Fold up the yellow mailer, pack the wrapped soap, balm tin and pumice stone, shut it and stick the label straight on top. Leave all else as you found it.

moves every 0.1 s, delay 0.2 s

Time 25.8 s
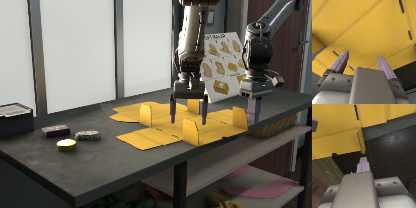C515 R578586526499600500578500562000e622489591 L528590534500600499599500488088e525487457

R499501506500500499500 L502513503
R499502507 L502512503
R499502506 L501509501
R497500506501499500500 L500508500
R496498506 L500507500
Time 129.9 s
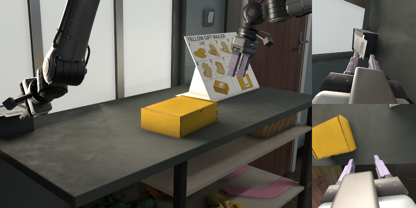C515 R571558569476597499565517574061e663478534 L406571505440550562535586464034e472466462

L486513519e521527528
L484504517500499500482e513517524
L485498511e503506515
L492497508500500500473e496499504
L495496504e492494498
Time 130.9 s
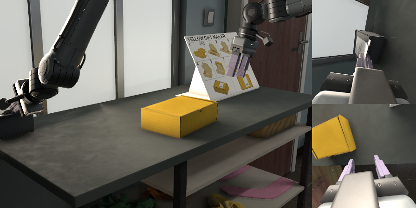C515 R571558569476597499565517574061e663478534 L397574514439550561535587465005e477474474

hold
hold
hold
hold
hold
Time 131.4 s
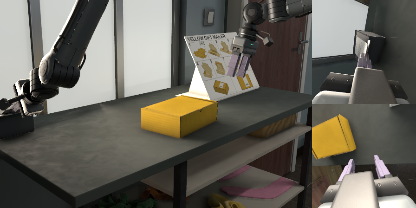C515 R571558569476597499565517574061e663478534 L397574514439550561536587465000e476474474

L499493501
L499485502
L497476502
L498471502
L499461503
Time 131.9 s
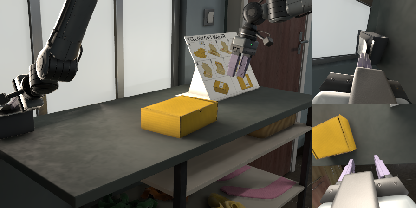C515 R571558569476597499565517574061e663478534 L396566515438550561535587465000e468465467

L505456505
L522465507
L541481509
L551494510
L552498510500500499500
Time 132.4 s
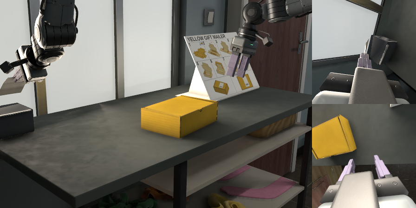C515 R571558569476597499565517574061e663478534 L405550518438550561536586464000e459444454

L552500510500499499500
L552500509499499499500
L552501509499499499500e505510502
L551500509499498499500e506514505
L552500509e508518505
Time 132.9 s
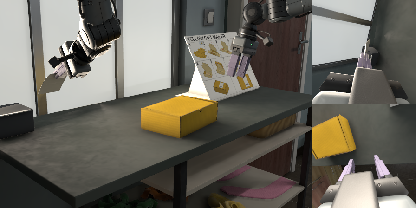C515 R571558569476597499565517574061e663478534 L434549523438552559538585464000e461446452

L552501508499498499500
L551500508499498498500
L551500509
L551500509499498499500e525530501
L548500508499498499500e531529495
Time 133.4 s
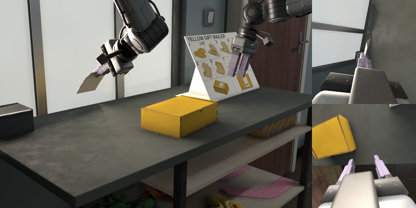C515 R571558569476597499565517574061e663478534 L465549529438555556541583463000e468458455

R500500500e506502513 L529500504e522517495
Re512504528 L508500501
Re513504533 L499499502
Re510503533
Re508502533
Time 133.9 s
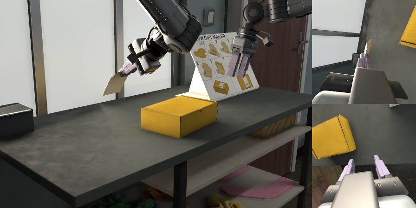C515 R571558569476597499565517574061e667479544 L476549530438556554543583463000e476466454

Re507502533
Re505501533
Re503500533
Re501499534
Re499499534
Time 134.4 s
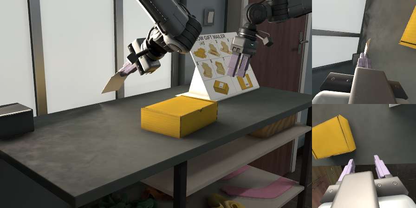C515 R571558569476597499565517574061e671480564 L476549530438556554543583463000e476466454

Re497498534
Re495498533
Re494497533
Re492496533
R499500500e490495532
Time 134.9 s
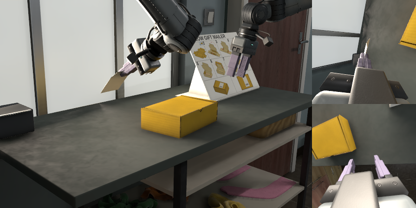C515 R571558569476597499565517574061e669478583 L476549530438556554543583463000e476466454

Re489495531
Re488494530
Re487494529
Re486493529
Re485492527
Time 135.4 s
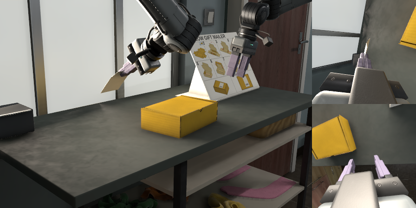C515 R571558569476597499565517574061e662475601 L476549530438556554543583463000e476466454

Re483492526
R491501499498498500460e477498519 L510500502e509506498
R471501498494493499460e466510506 L531500506499499499500e528518494
R456501497492488499460e455518497 L547500507499498498500e545526491
R452501497491487498500e449517496 L552500508499498499500e554527490
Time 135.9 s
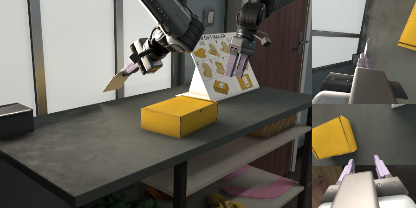C515 R562558569477597492560521578060e650474611 L485549532438557553544582463000e482469452

R452501497491488498460e445512497 L551500509499498499500e559524491
R452500498491488499461 L550501512499498499500e562520494
R452500497491487499500 L549504516499498499500e566517498
R452500498492487499500 L547507521499498499500e568513504
R457500498492488499500 L540508521499498499500e561508508
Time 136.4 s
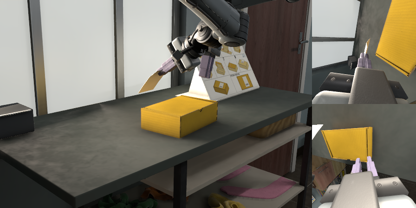C515 R538559567483595473542532585021e620480610 L510550538437560550547580463000e515482449

R469500498492488499500 L529507517499499499500e547504509
R481500498493490499500 L518505511499499499500e529501506
R492500499 L507502505e512500503
R498500500
R501501499500500500500
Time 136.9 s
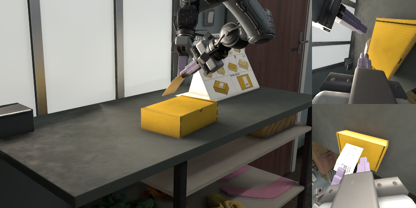C515 R523559566491591459527542586000e599476608 L524553546437561547549579463000e537484453

R500500500 L500500500
R499500499 L499506500e503500499
R498501496500499500500 L498519501e509499501
R495504491 L500526499500501499500e509500504
R491509485 L506525494e507501504
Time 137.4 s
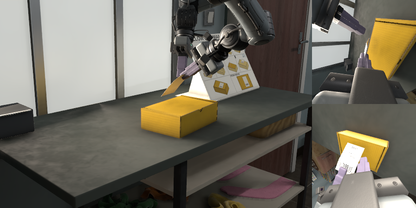C515 R523559565491590458527542587000e599477607 L523557546437561547549579463000e539484453

R488516479 L510523491
R487521476 L511524491500500500500
R486523478 L508523494
R489524482 L505519497
R492521488 L502513498
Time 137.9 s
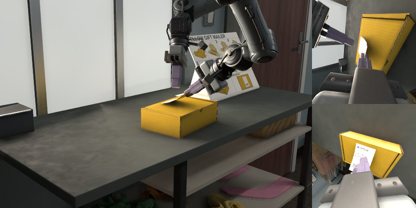C515 R517568554492590458526542587000e590478598 L528570543437561548549579463000e543485457

R496516493 L501506500
R497511497
R499510499
R500508500 L500500500500500500512
hold
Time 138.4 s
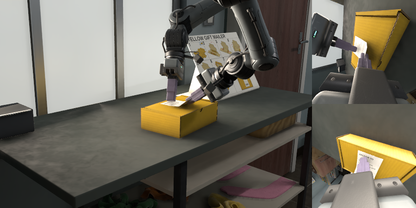C515 R514577550491590458526542587000e584478591 L528574542437562548549579463000e544485459

hold
hold
hold
hold
hold
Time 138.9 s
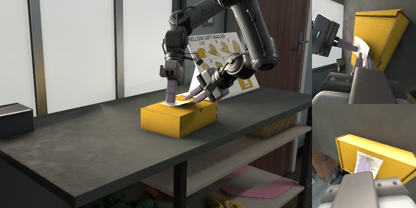C515 R514577550491590458526543587000e584478591 L528574542437562548549579463012e544485459

hold
L505495496
L510489492
L515480483
R502502499 L514473475500499499500
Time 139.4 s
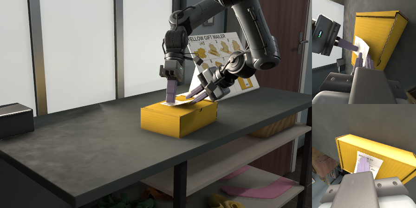C515 R514577550491590458526543587000e584478591 L531571541437562548549579463012e545484457

R506496496 L499478467499498496500
R511490492 L481487463498498494540
R514493489 L471492461498497493540e465482465
R517502487 L469494462499497493540e462480469
R513509491500500500500 L468494462498497493540e462477471
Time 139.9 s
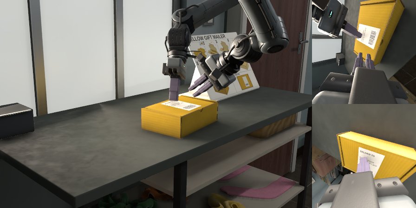C515 R518574547491591459526542587000e590480593 L527562523441568544557573463012e536476439

R505509496 L469494463498496493540e463475473
R505499497 L469495464498496493538
R510490493 L471495464498497492500
R516494487 L478496471498497492500
R518502485 L484498480498497493500
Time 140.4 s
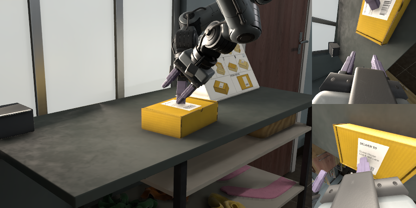C515 R524574543491591459526542587000e595483593 L509558500450578537570561465053e515461424

R514508491 L493500490
R505510497
R501507500
R500504500
L500500500
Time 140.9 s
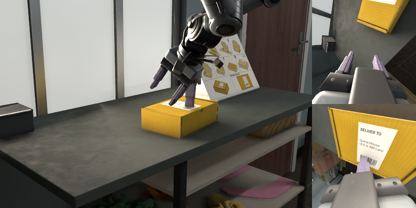C515 R529577539491590458526542587000e600485591 L506558497453581535574558466060e508455422

R501503500
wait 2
R506483507500504500500e513500512
R511465515501508500540e528499522
R515465527501510500540e534497525
R518474535500510500540
R520480541501509500540
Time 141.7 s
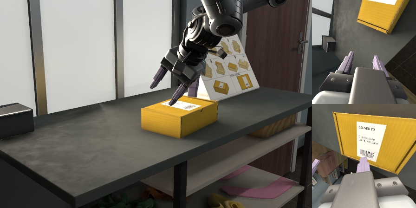C515 R533567546486591461535542584000e610484599 L506558497453581536574558466060e508456422

R521484544501509501540
R521486544500509501540
R521487542500509500531
R515489534501510500500
R510493522501509501500
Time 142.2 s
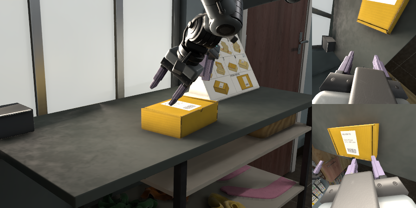C515 R545557571478591466550541576060e630479611 L506558497453581536574558466060e508455422

R505497511500505501500
hold
hold
hold
hold
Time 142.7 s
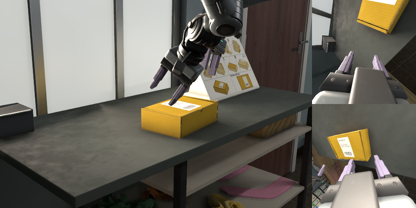C515 R547555575475591467555541573060e636477613 L506558497453581535574558465060e508456422

hold
hold
hold
hold
hold
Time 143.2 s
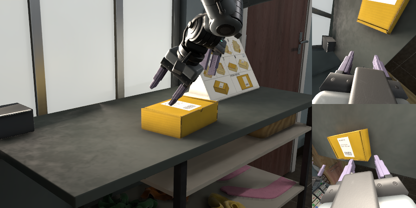C515 R547555575475591467555541573060e636477613 L506558497453581535574558466060e508456422

hold
hold
hold
hold
hold
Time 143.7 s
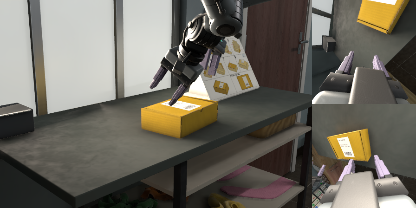C515 R547555575475591467555541573060e636477613 L506558497453581535574558466060e508456422

done
